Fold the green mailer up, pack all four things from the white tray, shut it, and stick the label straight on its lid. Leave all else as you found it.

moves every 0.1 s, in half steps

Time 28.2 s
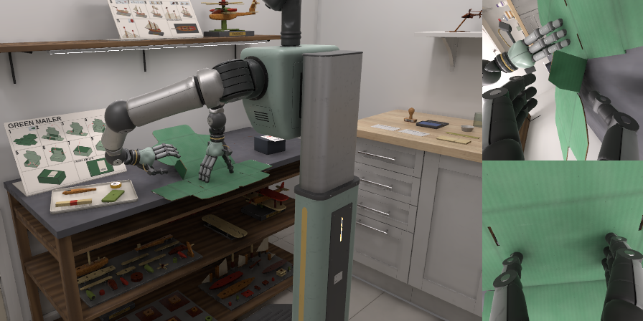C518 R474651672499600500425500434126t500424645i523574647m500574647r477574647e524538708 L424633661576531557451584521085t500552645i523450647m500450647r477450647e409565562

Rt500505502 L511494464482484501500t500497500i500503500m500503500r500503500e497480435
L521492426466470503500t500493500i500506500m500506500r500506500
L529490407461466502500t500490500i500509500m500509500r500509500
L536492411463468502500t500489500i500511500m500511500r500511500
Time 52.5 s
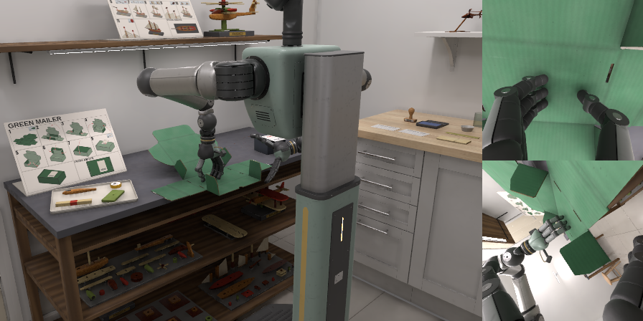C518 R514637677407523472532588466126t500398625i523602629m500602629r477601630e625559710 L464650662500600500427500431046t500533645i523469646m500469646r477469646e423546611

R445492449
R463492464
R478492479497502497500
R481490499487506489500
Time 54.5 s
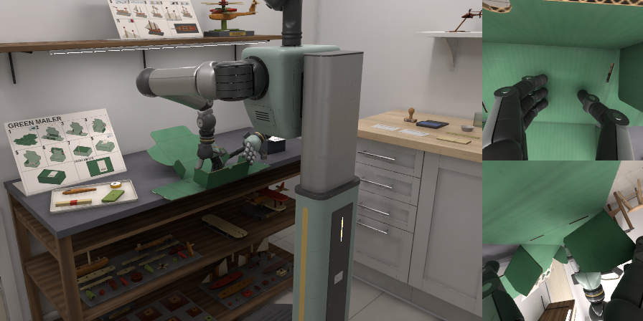C518 R491643691433553448546474415126t500398625i523605627m500605626r477601630e601558722 L463650662500600501427501431047t500533645i523468647m500469647r477469647e422546611

R477506492496476493500
R480504489499476498500m500495504 Li500501500
R480502489503478503500i500498501m500495504 Lm500501500
R485498490506486509500 Lt500496500
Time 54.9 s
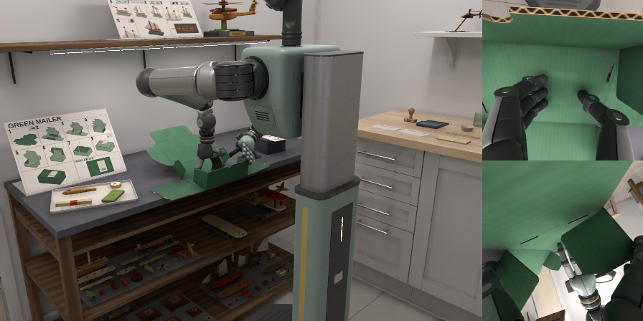C518 R488644689446553435559470425126t500397624i523602628m500603628r477601630e590558724 L463650662500600501427501431047t500534645i523468647m500469647r477469647e422546611

R491494488509492512500m500495504
R496490486511496516500
R496486486511500518500 Lr500499500
R495484489510502520500 Lt500494500m500499500
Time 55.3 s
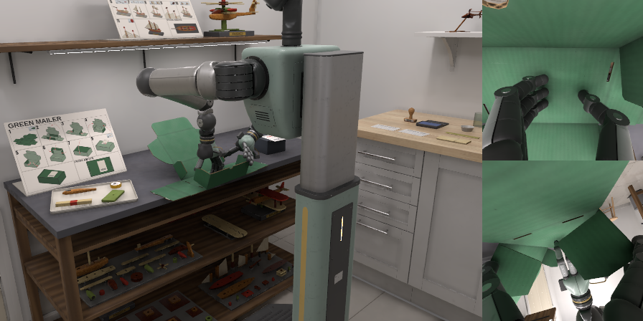C518 R488642687443552436564479426126t500397624i523601630m500602629r477601630e592558724 L463650662500600500427500431047t500534645i523469646m500470647r477469647e422546611

R495486491509502518500i500501500
R497490490508502512500i500501499m500496503
R496492493505502509500 Lt500494499m500499500
Ri500499501 Lt500493499
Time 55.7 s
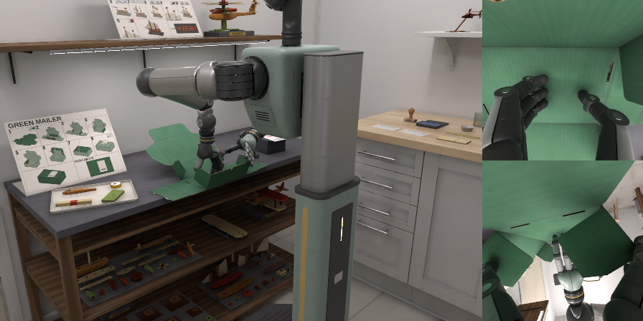C518 R488640686439549438566489426126t500397625i523602629m500601629r477601630e595558723 L463650662500600500427500431047t500534645i523469646m500469647r477469647e422546611

Rm500497502 Lm500499500
hold
Rt500502502r500498501
Rt500505505m500499501r500494504
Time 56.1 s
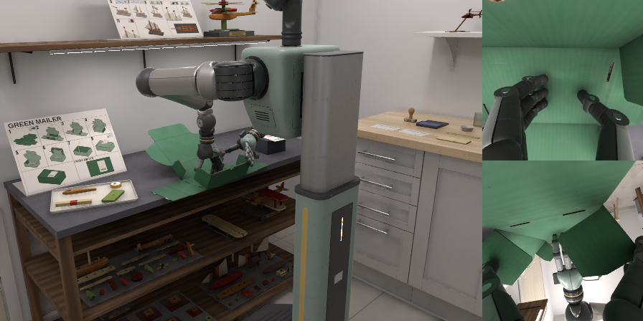C518 R488640686439548438567489426126t500397625i523604627m500601629r477600630e595558723 L463650662500600501427500431046t500533645i523469646m500469646r477469647e422546610

Rt500508508r500491505 Lm500499500
Rt500511510m500499500r500489507 Lr500501500
Rt500513510m500499500r500488507
R497498497t500514510r500489508
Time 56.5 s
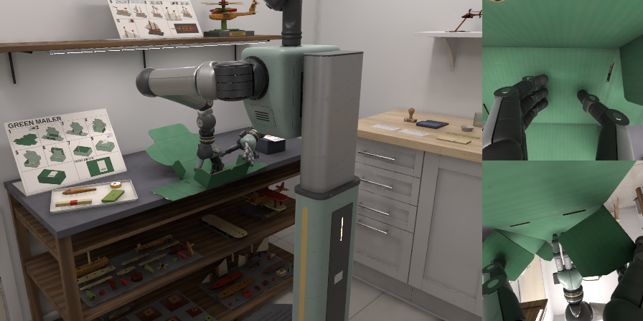C518 R488640686438548438566489426126t500406633i523604627m500601629r477589637e595558723 L463650662500600501427500431047t500533645i523469646m500469646r477469647e422546610

Rt500514510m500501500r500489508 Lt500494500
Rt500512508r500490507 Li500500501
Rr500495503
Rt500506503r500495502
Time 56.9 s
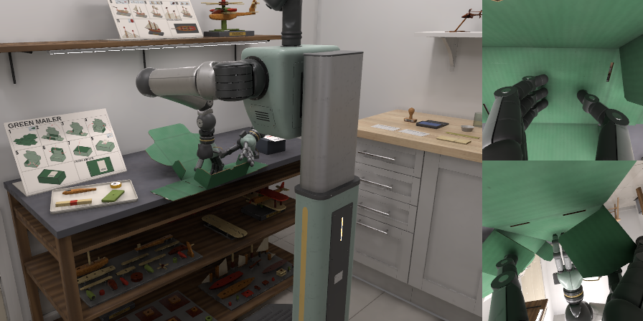C518 R488640686438548438566490426126t500419642i523604627m500603628r477578645e596558723 L463650662500600500427500431047t500533645i523469647m500469646r477469647e422546610

Rt500502501i500497502m500498501
Rt500504502i500496503m500497502r500496502
Ri500496503
hold
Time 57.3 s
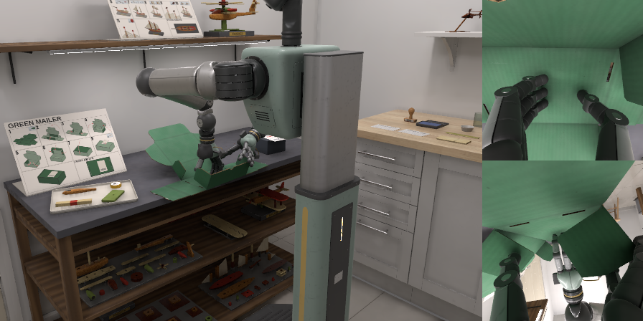C518 R488640686438548438566489426126t500422644i523602629m500602629r477574647e596558723 L463650662500600500427500431047t500533645i523469647m500468646r477469647e422546610

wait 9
Li500499500
hold
Lt500494499
Lt500494499
Lm500501500r500499500
hold
Rt500501500
Li500500501
hold
hold
Lt500496500
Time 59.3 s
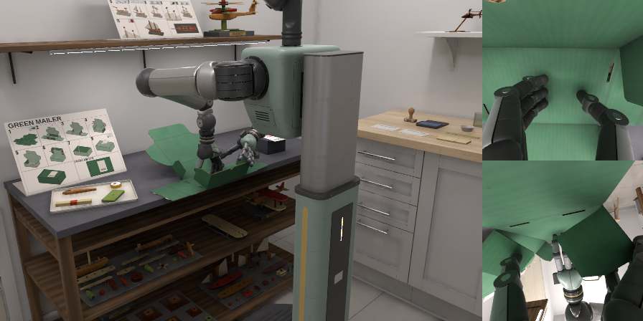C518 R488640686438548438566489426126t500424644i523602629m500602629r477573647e596558723 L463650662500600501427501431045t500532645i523469646m500469646r477469647e422546610

Li500499501
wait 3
R499496504499508498500t500498499r500503499
R501496512499514496500t500487493i500499501m500499501r500514493 Lt500497500
R504496515499514496500t500477484i500501500m500501500r500524486
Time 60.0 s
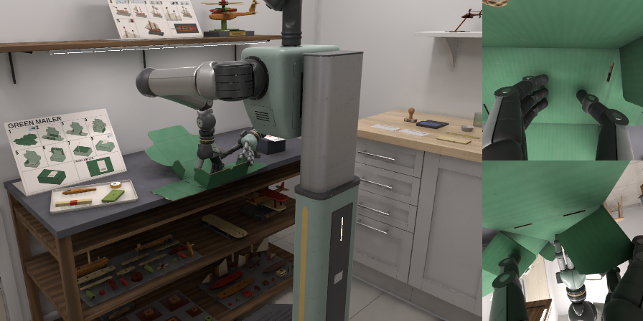C518 R489640688436549441562488423126t500419642i523602629m500602629r477580644e597558723 L463650662500600501427501431045t500532645i523469646m500469646r477469647e422546610

R504496515497512497500t500476482m500501499r500526483
R502496514496512495500r500518487
R501496512496510495500i500498501
R501496510496508495500
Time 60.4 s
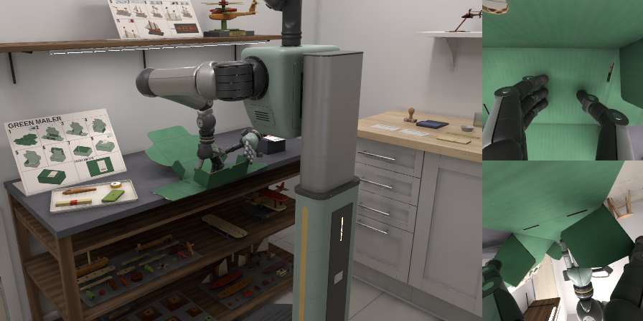C518 R489639691433550445556484419126t500399626i523604628m500602629r477602629e600557722 L463650662500600501427501431045t500532645i523469647m500469646r477469647e422546610

R500498508496508493500i500497502 Lt500498500i500498501
R497498505496506493500 Lt500498501
R495500504496504493500
R493502504494502493500
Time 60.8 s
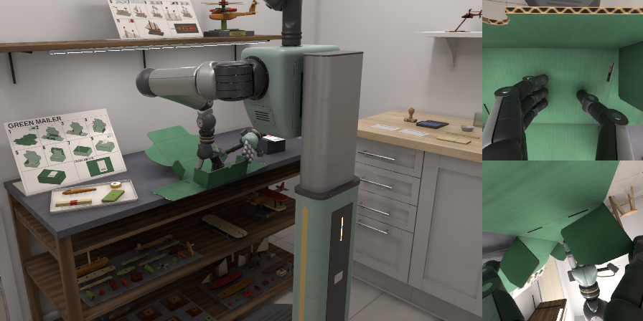C518 R489640692434552446552480417126t500398625i523602629m500602629r477602629e600557722 L463650662500600500427500431045t500532645i523469647m500469646r477469647e422546610

R491504505491500490500
R490506503491500488500 Lt500499500
R490508503488498487500
R488512501486496485500e456502508
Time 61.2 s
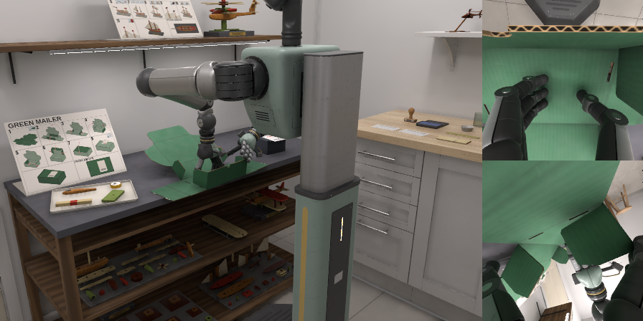C518 R488642693439552441551469420126t500398625i523602629m500602629r477602629e596558723 L463650662500600500427500431045t500532645i523469647m500469646r477469647e422546611

R488512501486494485500e451498509
R492506500e470504504
Re488504501
Lt500499500
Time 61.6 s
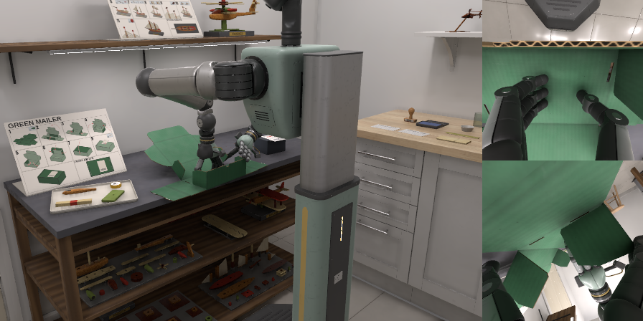C518 R487644693443552437551463423126t500398625i523602628m500602629r477602629e590558724 L463650662500600501427501431045t500532645i523469647m500469646r477469647e422546611

hold
R498498499499500498500
R491500496499492498500 Lt500500501
R486502494498482499500
R486502494498480501500
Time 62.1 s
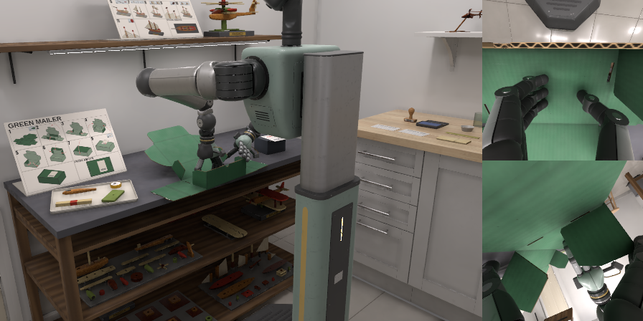C518 R486644692447552433556462427126t500398625i523602628m500602629r477602629e585558724 L463650662500600501427501431046t500532645i523469647m500469646r477469647e422546610

R488500493501484502500i500499501 Li500497501
R490500492503486503500
R492500494503488503500i500498501
R494498493506494507500
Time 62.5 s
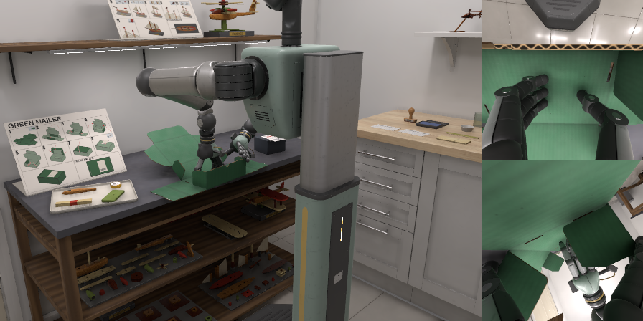C518 R484644691453551428564464433126t500397625i523603628m500602629r477602629e579558725 L463650662500600501427500431046t500532645i523469647m500469646r477469647e422546611

R495496489509496510500
R495494489509498512500
R495494489512500513500
R496492486513500517500
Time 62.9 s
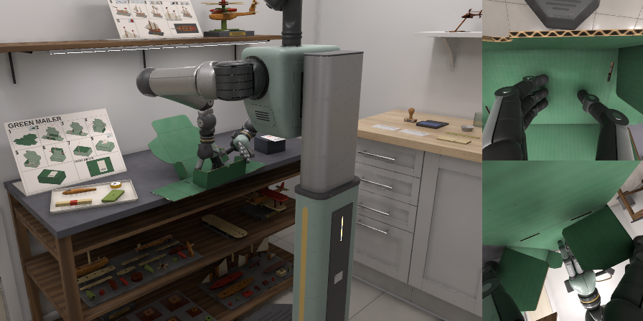C518 R484643690451552430567472432126t500397624i523602629m500603628r477602629e582557725 L463650662500600500427500431046t500533645i523469647m500469646r477469647e422546611

R496490486514502519500
R497492488511504518500
R497492488511502518500t500501501m500499501 Lt500499500
R497492488511502518500
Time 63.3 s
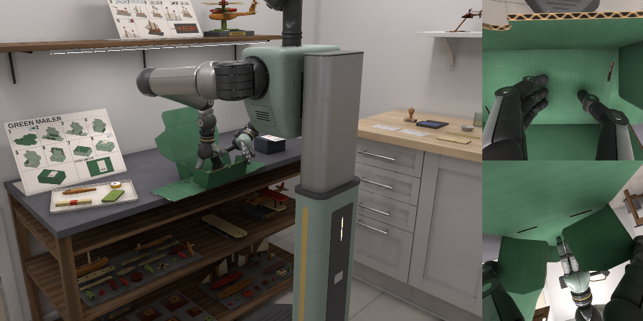C518 R485641689445550433569483430126t500397624i523602629m500603628r477602629e587557725 L463650662500600501427500431046t500533645i523469647m500469646r477469646e422546611

R497494488509502516500 Li500497500
R495496491
Rt500502501m500498502
Rm500497502 Lr500501500
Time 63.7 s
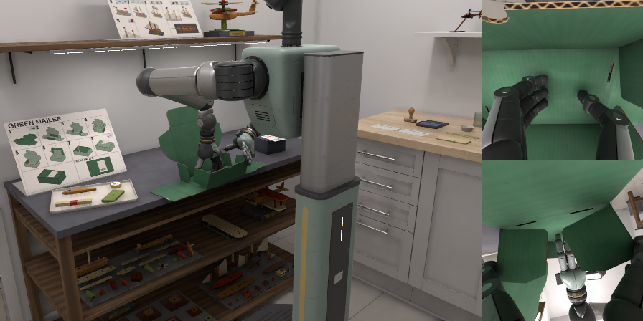C518 R485640689443549434570488430126t500397624i523602629m500604627r477602629e589557724 L463650662500600501427500431046t500533645i523469646m500469646r477469646e422546611

hold
Rt500501501 Lm500499500
Rr500499501
R492500492506502507500t500499500m500499500r500495503 Li500497501
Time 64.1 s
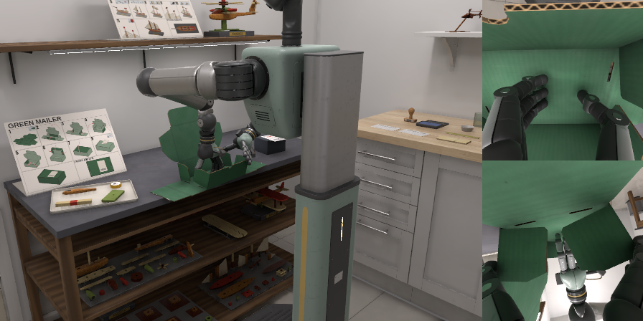C518 R485640689443549434570488430126t500398625i523602629m500602628r477602629e589557724 L463650662500600501427500431046t500533645i523469646m500469646r477469646e422546611

R490502492506500507500r500491505
R488502493r500488507
R488502495504500505500m500501500r500489507 Lt500498501r500500501
Rr500489508 Lt500498500
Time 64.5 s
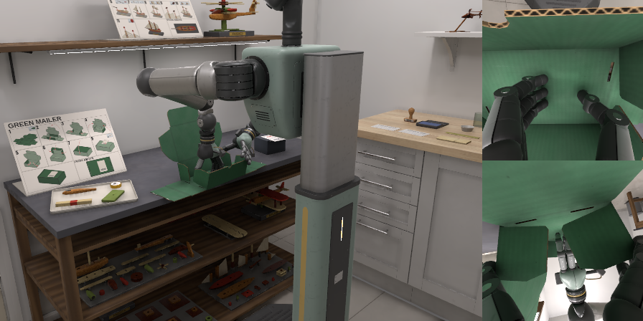C518 R485639689443548433572489431126t500396624i523602629m500603628r477591636e588557725 L463650662500600501427500431047t500533645i523469646m500469646r477469647e422546611

Rr500489507 Lr500499500
R494502491r500488507
Rt500502502i500499501m500497502r500499500
Rt500507505i500497503m500495504r500499500 Li500498501
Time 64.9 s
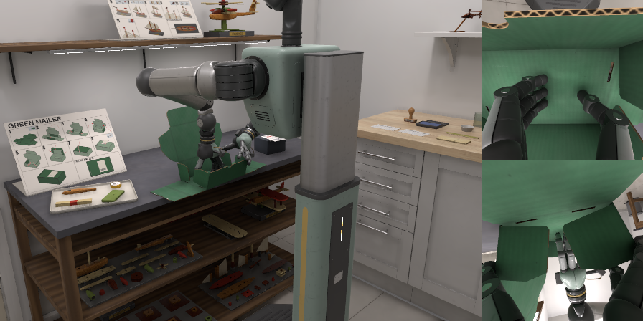C518 R484639689443548433572489431126t500396624i523602628m500605627r477580643e588557724 L463650662500600501427500431047t500533645i523469646m500469646r477469647e422546610

Rt500511508i500494505m500493506r500498501
Rt500512509i500491507m500492507r500495502
Ri500489508m500491507
Rt500506505i500489508m500491507
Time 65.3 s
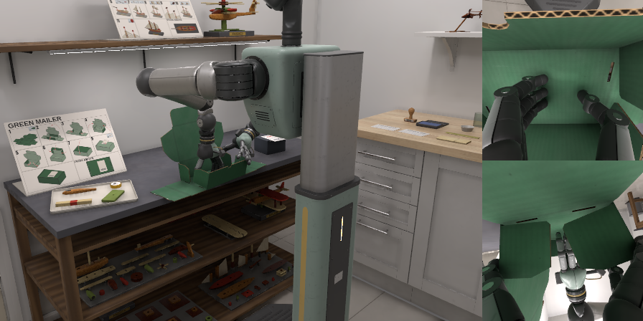C518 R484639689443548434571490431126t500403629i523602629m500603628r477577644e589557724 L463650662500600501427501431047t500533645i523469646m500469646r477469647e422546610

Rt500504503m500491507
Rt500503502 Lt500497501
Rt500502502
hold
Rt500502501i500492506
hold
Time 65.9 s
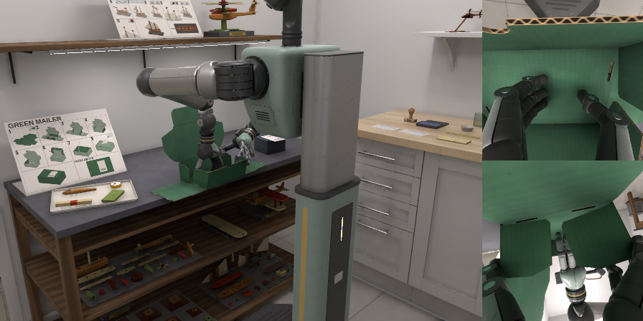C518 R484639689443548433572489431126t500404629i523600630m500602629r477577644e588557724 L463650662500600500427500431047t500533645i523468647m500469646r477468647e422546611

Rt500502501
Rm500492506
Rt500501501i500491507
hold
Rt500501501 Lt500498500i500499501
Rt500501501i500490507
hold
Rt500501501
Lt500497499
Rt500501501
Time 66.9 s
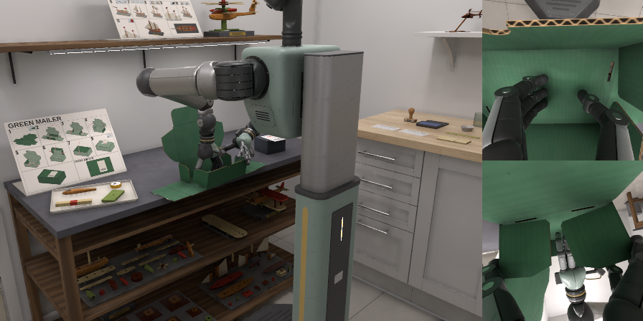C518 R485639688443548433572489431126t500403629i523599631m500601630r477577644e588557725 L463650662500600500427500431047t500533645i523469647m500469646r477468647e422546611

hold
hold
Rt500501501m500492506
hold
Ri500491507
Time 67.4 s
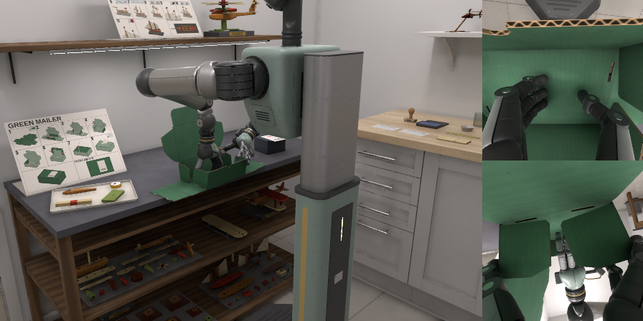C518 R484639688443548433572489431126t500402628i523599631m500600630r477577644e588557725 L463650662501600501427501431047t500533645i523469647m500469646r477468647e422546610

Rt500501501
Ri500492506m500494505 Lt500496500
Rt500501500i500497502m500498502
Rt500501500i500499500m500501500
Rt500499500i500501500r500501500
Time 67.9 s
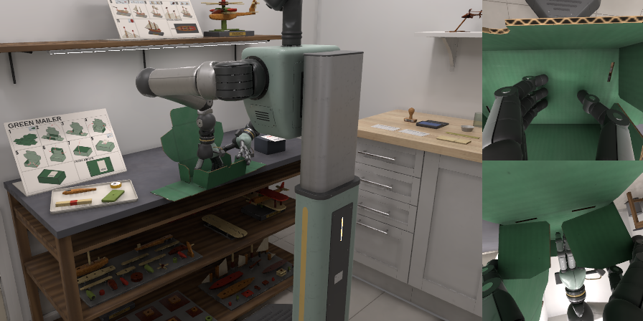C518 R484639688443548433572489431126t500401627i523600630m500603628r477577644e588557725 L463650662501600501427501431047t500533645i523469647m500469646r477468647e422546610

Rt500499499i500501500m500499500r500502500 Li500499500
Rt500499499m500499501
Ri500498502r500503500 Lt500496501
Rt500499500m500498502r500505498
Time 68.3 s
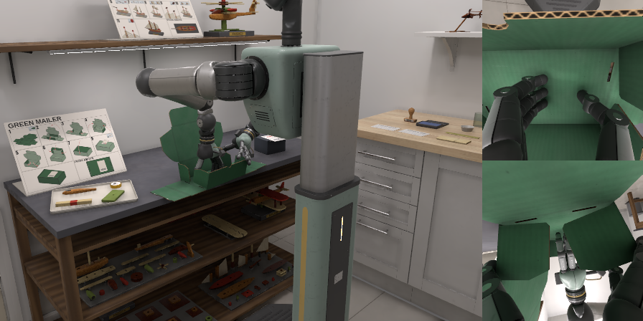C518 R484640688443548434572490431126t500399626i523604627m500605626r477580644e588557724 L463650662500600501427500431046t500533645i523468646m500469646r477468647e422546610

Rt500499500r500506497 Lr500501500
Rt500498499i500496503m500495504r500506495
Rr500507494
Ri500496503m500494504r500509493 Lt500497500
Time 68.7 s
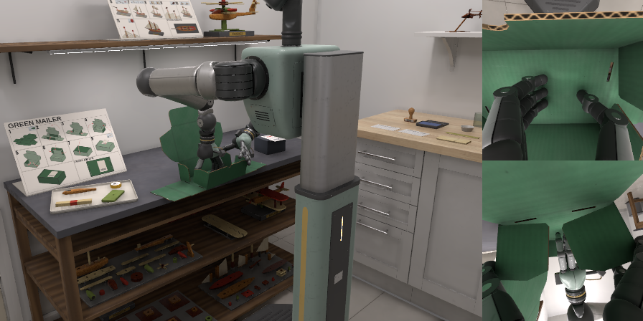C518 R484639688443548433572490431126t500397624i523602628m500604627r477587639e588557724 L463650662500600500427500431046t500532645i523468646m500469646r477469647e422546611

Ri500497502r500511492 Li500500501
Rm500496503r500513492
Rr500511493 Lt500498500
Li500500501
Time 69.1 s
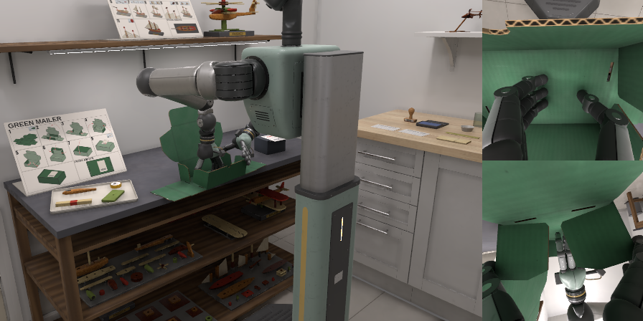C518 R484639688443548433572489431126t500397624i523600630m500602629r477601629e588557724 L463650662500600500427500431047t500533645i523469647m500469646r477469647e422546611

Rt500501501
Ri500501500
hold
Ri500501500m500498502
Ri500499501m500498502
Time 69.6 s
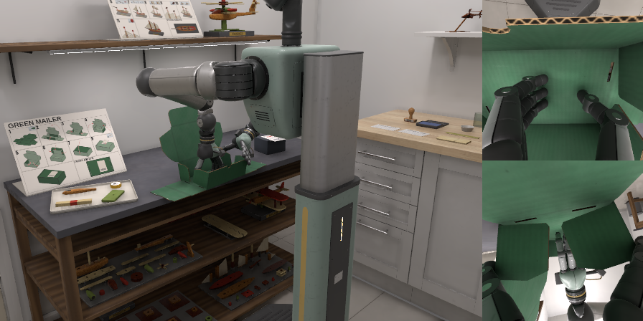C518 R484639688443548433572490431126t500397624i523604627m500603628r477602629e588557724 L463650662500600500427500431047t500533645i523469647m500469646r477469647e422546611

hold
Rm500498502r500496503 Li500501500
Rm500498502r500492505
Rm500498501r500489507
Ri500498502r500488508
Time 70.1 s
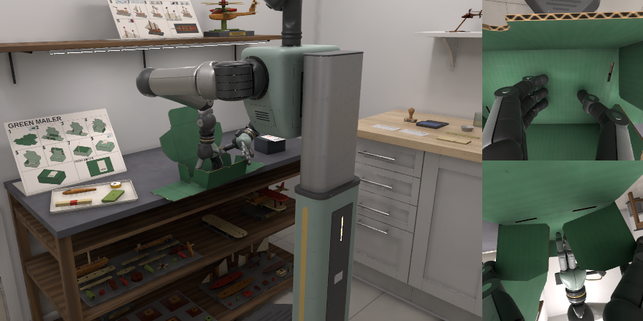C518 R484640688443548434571490431126t500397624i523605627m500605627r477595633e588557724 L463650662500600500427500431047t500533645i523469647m500469646r477469647e422546611

Rr500489508
Rm500499501r500490507
Rr500490506
Rr500492504
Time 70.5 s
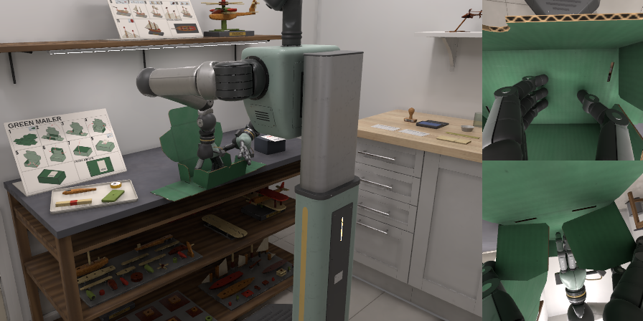C518 R484639688443548434572490431126t500397624i523605627m500604627r477583642e588557724 L463650662500600500427500431047t500533645i523469647m500469646r477469647e422546611

Rr500493504
Rr500495503
Ri500497502m500497502r500501499
Rt500505504i500495504m500495504r500499500
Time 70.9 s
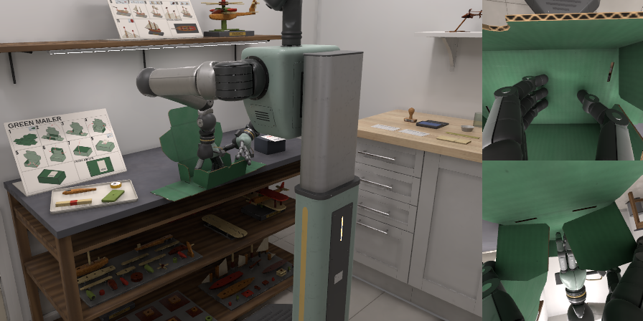C518 R484640688443548434571490431126t500397624i523605626m500604627r477577645e588557724 L463650662500600500427500431047t500533645i523469647m500469646r477469647e422546611

hold
Ri500498502m500497502
hold
hold
Rt500502502
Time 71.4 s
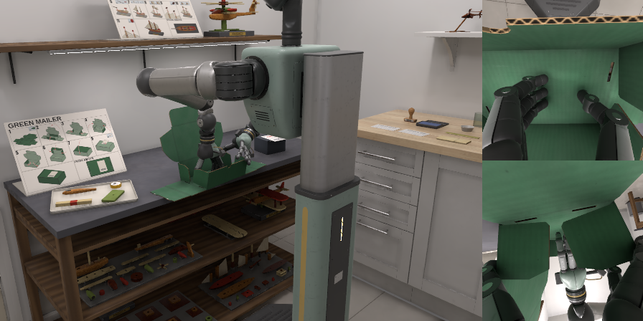C518 R484639688443548434571490431126t500399626i523603628m500602628r477577645e588557724 L463650662500600500427500431047t500533645i523469647m500469646r477469647e422546611

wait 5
Lt500497499
hold
hold
Lt500497500
hold
hold
hold
Lr500499500
Ri500497502m500499501
hold
Lt500497501i500500501
Rm500497502
hold
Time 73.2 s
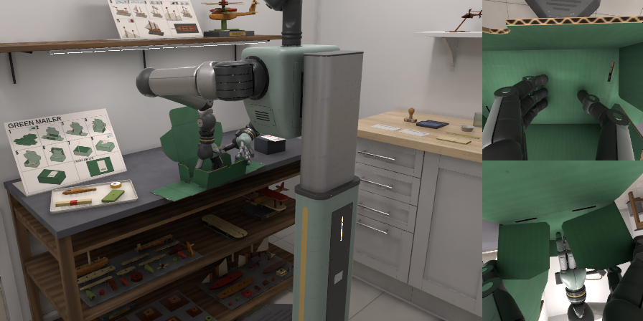C518 R484639688442548434571490431126t500399626i523602629m500603628r477577645e589557724 L463650662500600501427501431047t500533645i523469647m500469646r477469647e422546610

hold
Lt500497500
hold
hold
Ri500501500
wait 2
R500504500i500497502m500499501
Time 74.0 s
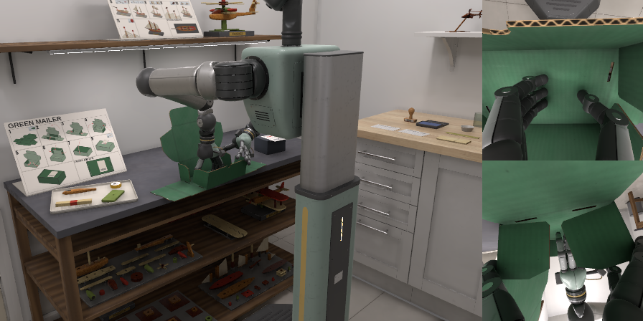C518 R484639688443548434571490431126t500399626i523604628m500602629r477577645e588557724 L463650662500600501427500431047t500533645i523469647m500469646r477468647e422546611

R503502503i500496503
R504502505
R506502509502500501500t500501501i500499501m500497502
R506502509m500497503 Li500501500
